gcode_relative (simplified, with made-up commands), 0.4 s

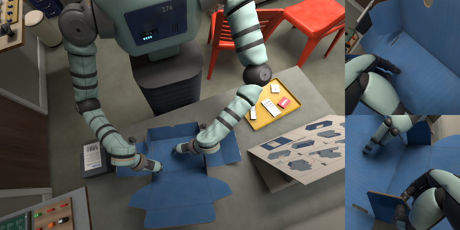R 472 -176 70, 12 -22 -97, 42 89 -15, 0, tips 14 31 90, 16 43 92, 5 38 52. L 417 -35 10, 0 -1 -100, 13 99 -1, 63, tips 13 13 102, 13 -89 103, 5 -37 62. Base. Camera 555 -33 803, -38 -1 -93, 25 96 -11

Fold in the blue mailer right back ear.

T1 G91 G1 X-10.0 Y9.7 Z-7.0 A0.4 B-1.6 C-11.7 S0.0
T2 G91 G1 X0.0 Y0.0 Z0.0 A0.0 B0.0 C0.0 S48.3
T2 M100 (thumb) 1.0 -0.1 0.0
